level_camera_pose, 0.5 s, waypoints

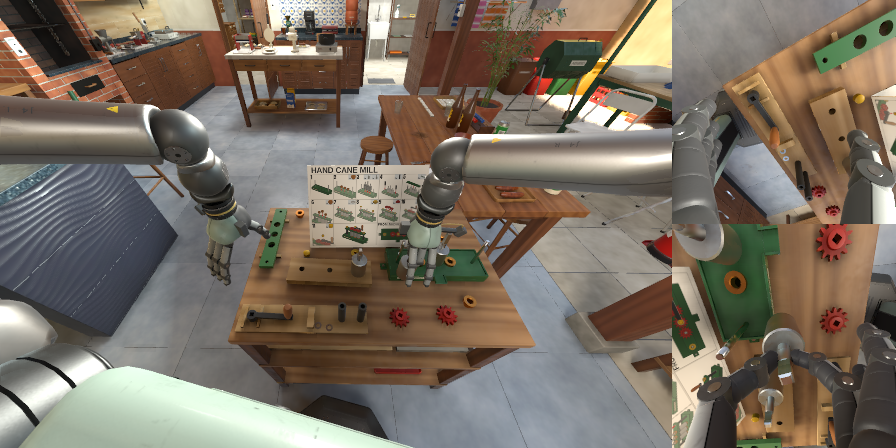R 211 510 366, -1 100 0, -4 0 -100, 8, tips 0 -13 143, 23 78 145, 0 13 145, -23 80 145. L -230 456 337, 1 100 0, 54 -1 84, 126, tips 0 76 145, 23 -74 147, 0 -74 147, -23 -74 147. Base. Camera 678, 0 72 69, 100 0 0
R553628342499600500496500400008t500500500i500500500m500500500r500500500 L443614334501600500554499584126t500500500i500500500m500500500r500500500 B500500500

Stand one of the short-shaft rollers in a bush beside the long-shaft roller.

R572626350500600500503500400000t500535476m500450455
